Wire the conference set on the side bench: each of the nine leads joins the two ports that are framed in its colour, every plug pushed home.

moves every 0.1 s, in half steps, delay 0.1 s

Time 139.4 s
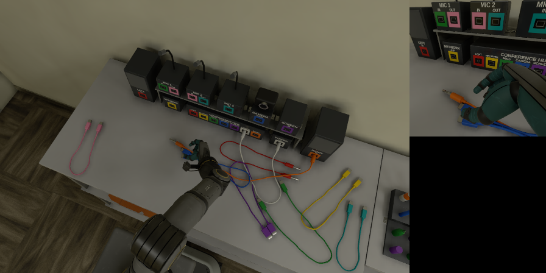C565 R488734353435571527538500593019t512517605i513561605m506537563e481648269

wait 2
R491506512500506500500t500503500i500498500
R479516526500512500500t501507499i501494499m500500499
R464528542501520502500t500503500i500497500e492508526
R459538548500524500500t500504499i500497499
R466542538500520500500t500507499i500493499m500500498
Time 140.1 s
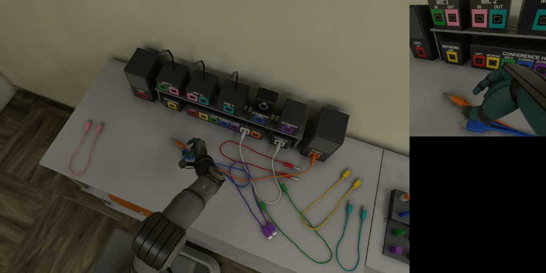C565 R484737358437570532545500589013t513522604i513558605m506537562e480649272

R481540522t500499500i499500500m499500501
R493530508i500502501
R498520504500502500500
hold
hold
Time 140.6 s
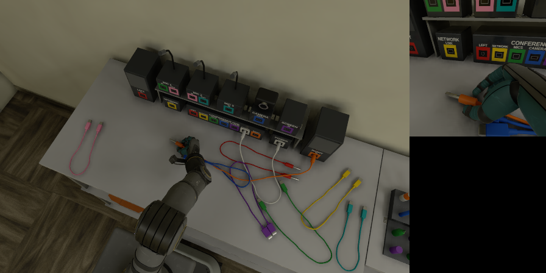C565 R480745362439570537551500586013t513521604i513557606m505537563e481651277

hold
Rt500502501i500496500
Rt500505501i500494500
Rt500505500i500494500
Rt500506500i500494500
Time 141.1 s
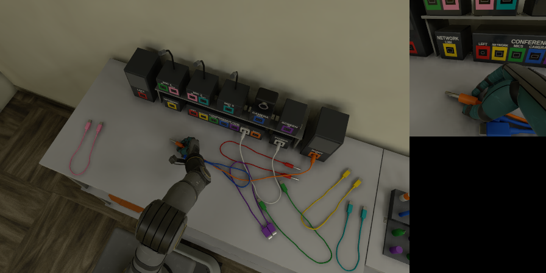C565 R480745362439570537552500586008t513524605i513553606m505537563e481651277

Rt500506500i500494500
Rt500505500i501493500
Rt500503499i501495499
Rt501508497i502490496m500500498
Rt501513495i502486494m501500497
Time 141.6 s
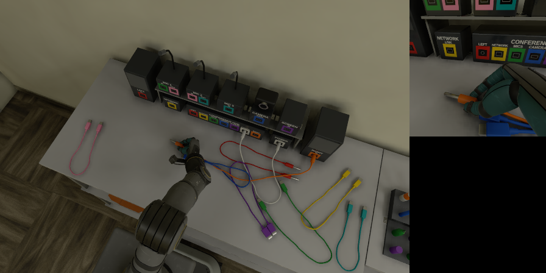C565 R480745362439570537552500586003t513527605i514549606m505537562e481651277

Rt501515494
Rt501516495i502486495m500500497
Rm500500497
hold
Ri503485494m500500497
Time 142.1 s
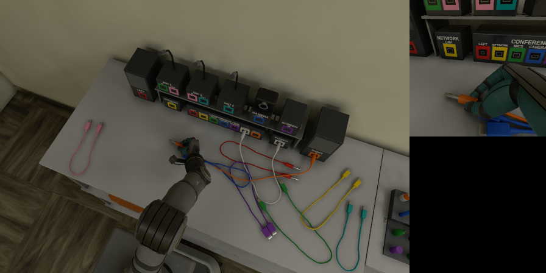C565 R480745362439570537552500586002t513528605i513548606m505537558e481651277

hold
hold
Rt502515495m500500498
R500498500t503519493i502482492m500500498
R500492500t504524490i503478489m500500498
